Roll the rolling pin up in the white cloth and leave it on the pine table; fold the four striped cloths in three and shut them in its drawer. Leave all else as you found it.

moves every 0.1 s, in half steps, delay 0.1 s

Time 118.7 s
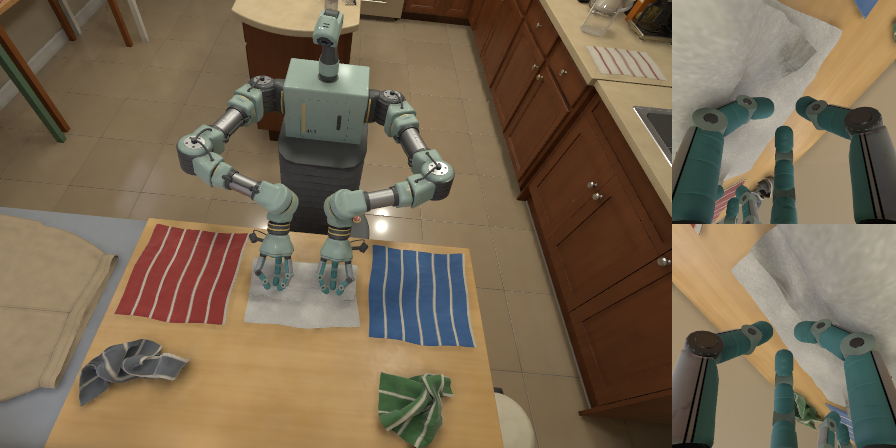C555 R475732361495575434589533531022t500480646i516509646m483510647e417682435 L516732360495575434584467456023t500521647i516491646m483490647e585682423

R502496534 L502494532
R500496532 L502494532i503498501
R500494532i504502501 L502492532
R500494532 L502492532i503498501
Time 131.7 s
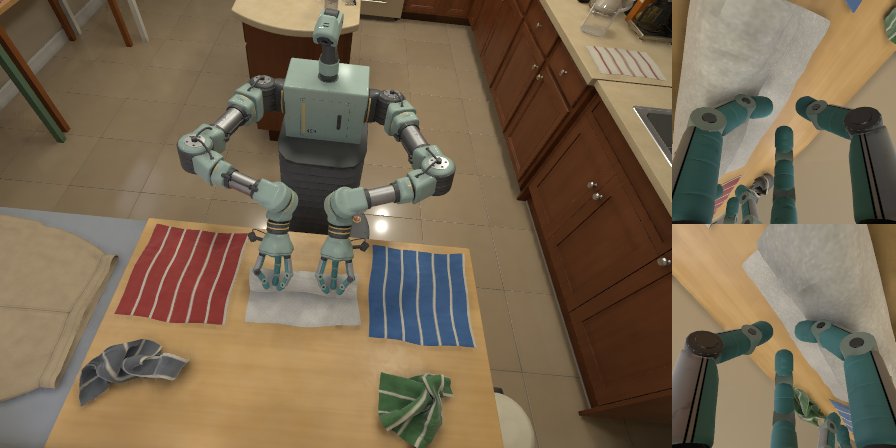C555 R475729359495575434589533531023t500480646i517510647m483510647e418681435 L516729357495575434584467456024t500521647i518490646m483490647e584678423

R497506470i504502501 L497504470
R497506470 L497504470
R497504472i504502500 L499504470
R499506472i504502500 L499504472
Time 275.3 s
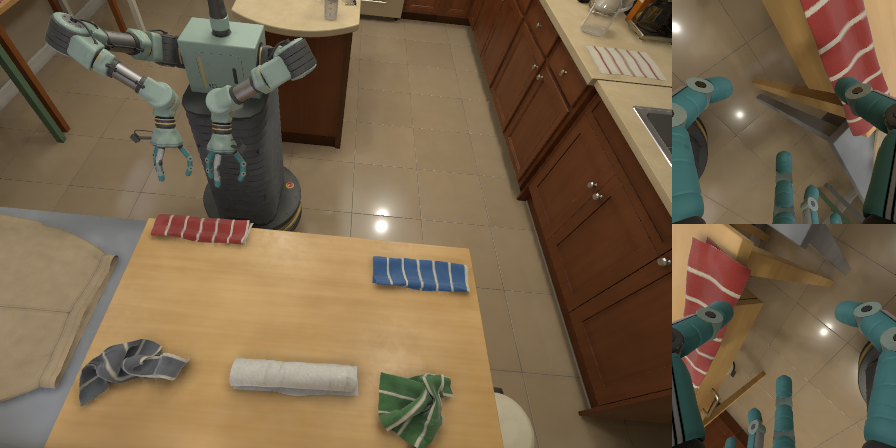C555 R378729459497585447506553584096t500444647i549528647m451528647e323643505 L423729456497585447494447416096t500556647i549472647m452472647e484642492

hold
hold
hold
hold
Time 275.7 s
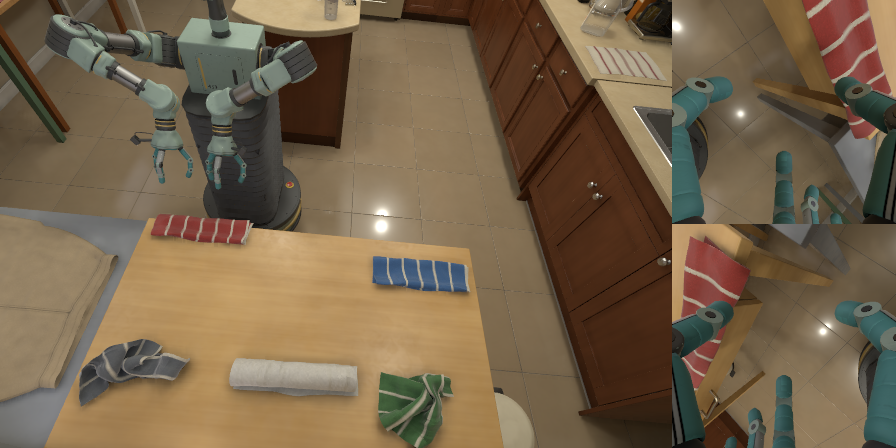C555 R379730457497585447506553585096t500444647i549528647m451528647e323642504 L423730454497585447494447415096t500556647i549472647m452472647e484641492

hold
hold
hold
L519502496t500499500i498501500m502501500
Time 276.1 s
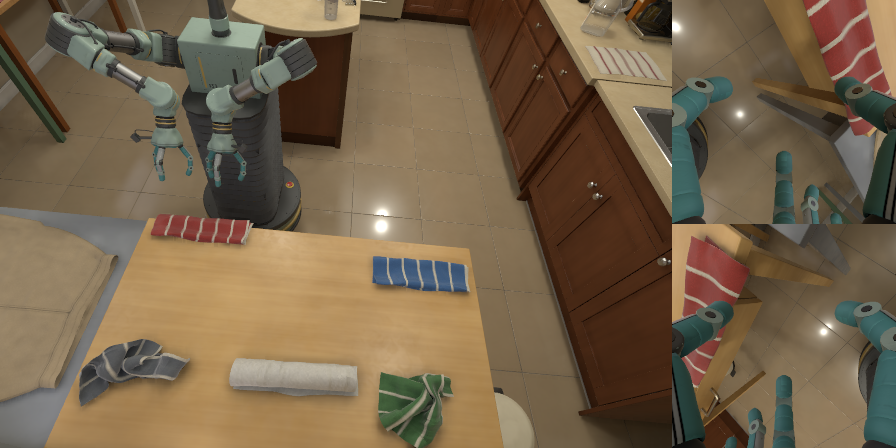C555 R378730458497585447506553585096t500444647i549528647m451528647e323642505 L423730455497585447494447415096t500556647i549472647m452472647e484641493

L539506494498500500500t500490500i490506500m509505500
L570512490496500500500t500489500i490506500m510506500
R502496504 L592520484t500491500i490506500m510506500
L607526478496500502500t500489500i491505500m509505500e611552514
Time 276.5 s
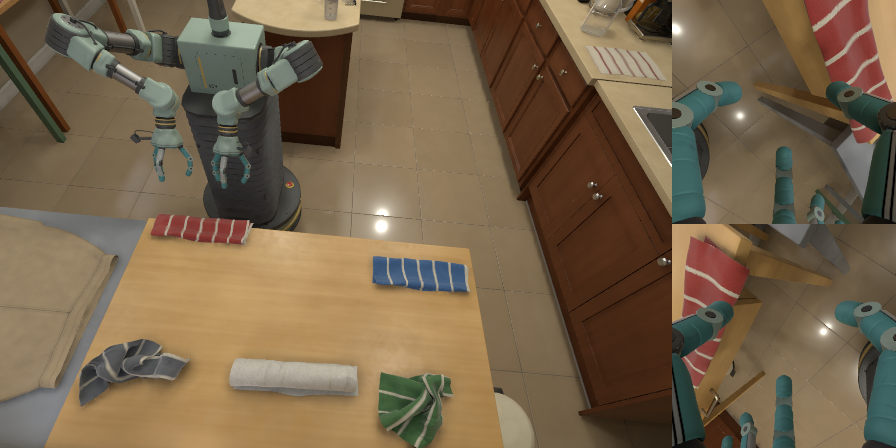C555 R378730458497585447506553585096t500444647i549528647m451528647e323642505 L429731454497584446494446416078t500547647i541477647m459477647e488642493

L612530474496500502500t500493499i491505499m508505499e625570518
L614532473494500501500t500498500i498501500m502501500e628580524
L612534472t500496499i495503499m505503499e625590530
L612534472494500499500t500487497i486508496m515509496e619596537
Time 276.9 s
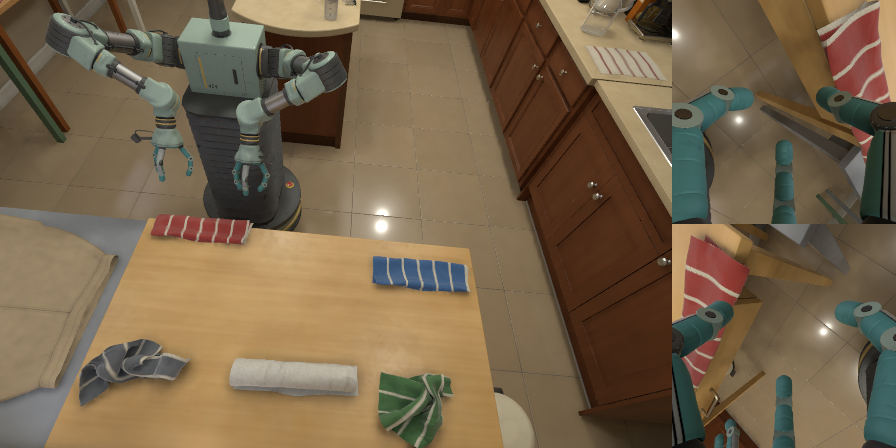C555 R379730458497585447506553585096t500444647i549528647m451528647e323642505 L447736450496583444495444417062t500540646i533481646m466481646e506651496

L610536472494500499500t500496499i496503499m505503499e612594545
L610536472494500499500t500502501i503498501m497498501e599586551
L608538472494500499500t500500502i501499502m499499502e587582554
L608540470494500499500
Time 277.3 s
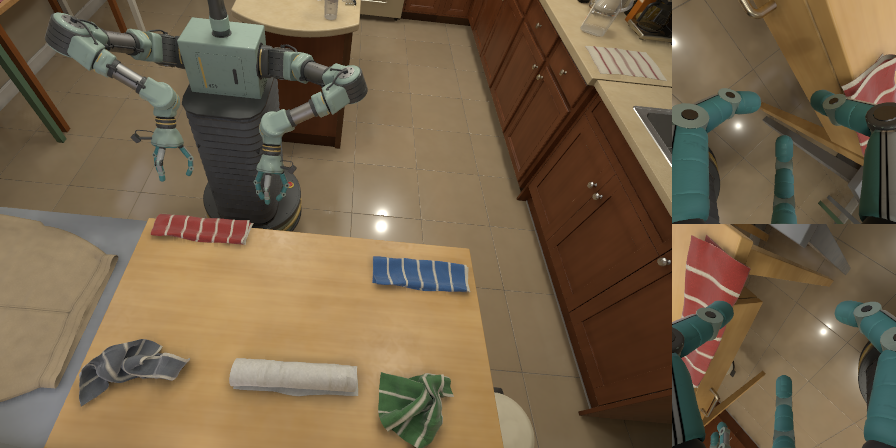C555 R379730458497585447506553585096t500444647i549528647m451528647e323642505 L466743444496581442494442419053t500536646i530483646m471483646e528668505

L606540470494502499500e570572558
L606542468492500499500t500495500i497502500m503502500e562568557
L604544467492500501500t500497499i497502499m504502499
L602548467492500501500t500489496i487508495m514508495
